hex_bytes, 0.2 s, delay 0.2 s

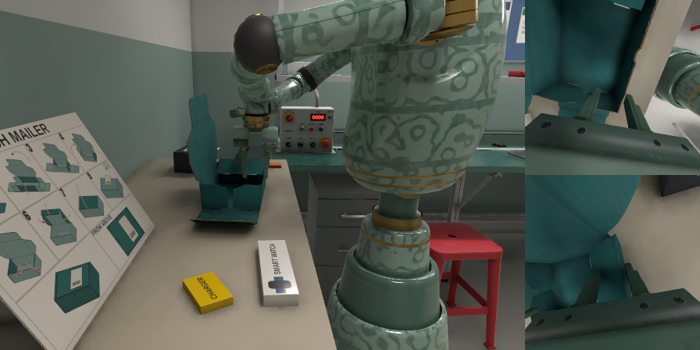R -76 288 1128, -45 87 -18, 6 23 97, 44. L -16 267 943, -1 100 0, 100 1 -5, 43. Base. Camera 361, 0 28 96, 100 -1 0

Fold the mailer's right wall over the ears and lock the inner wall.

8008008008008008009BF803802899800800800A76800800800
